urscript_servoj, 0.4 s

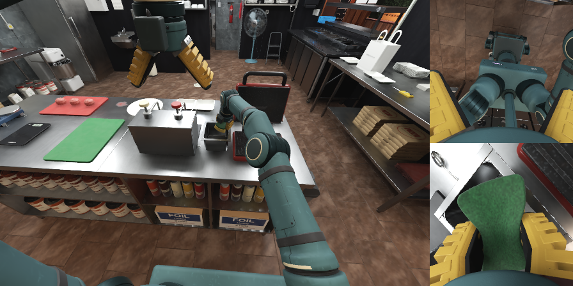R joints -14 75 6 29 -28 62 58, 798 5 158, 34 10 -93, -56 -78 -28, 36. L joints -32 4 5 82 -17 106 34, 379 104 546, 0 0 -100, 0 -100 0, 87. Torso joints 170. Camera 92 6 673, 73 5 -68, 7 -100 0
servoj([-0.2370, 1.3072, 0.1124, 0.5117, -0.4819, 1.0776, 1.0201]) # right
rq_move(150) # right
servoj([-0.5516, 0.0728, 0.0897, 1.4288, -0.2969, 1.8442, 0.5900]) # left
rq_move(1) # left
set_torso([0.170])

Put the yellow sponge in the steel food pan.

servoj([-0.2731, 1.4271, 0.0562, 0.4525, -0.4652, 0.9465, 1.3532]) # right
rq_move(165) # right
servoj([-0.5524, 0.0727, 0.0904, 1.4291, -0.2966, 1.8441, 0.5916]) # left
